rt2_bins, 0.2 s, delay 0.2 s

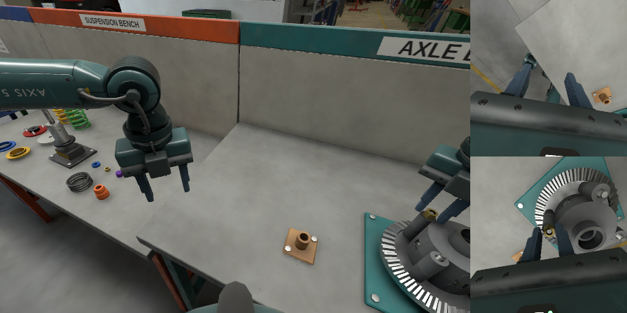R 354 -379 140, 0 0 -100, -77 -64 0, 24. L 386 133 164, 0 0 -100, 36 -93 0, 58. Base. Camera 114 0 475, 77 0 -64, 0 -100 0

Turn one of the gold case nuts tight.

0 128 128 128 128 128 211 255 128 128 128 128 128 128 120 128 128 128
